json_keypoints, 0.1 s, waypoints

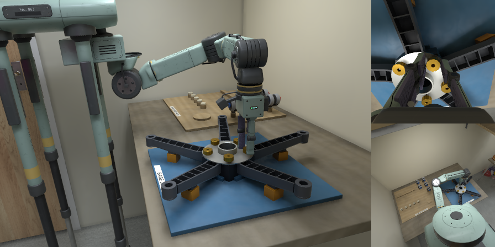R 507 -449 92, 0 0 -100, -20 -98 0, 29. Base. Camera 181 -1066 419, 23 91 -35, 96 -26 -6
{"arm": {"points": [506.9, -448.6, 212.3, 512.1, -424.5, 92.3, 502.2, -472.6, 92.3]}, "base": [0.0, 0.0, 0.000]}

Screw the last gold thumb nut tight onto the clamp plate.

{"arm": {"points": [507.1, -448.2, 211.5, 521.0, -432.8, 91.5, 493.6, -463.7, 91.4]}, "base": [-0.8, -0.3, 0.000]}
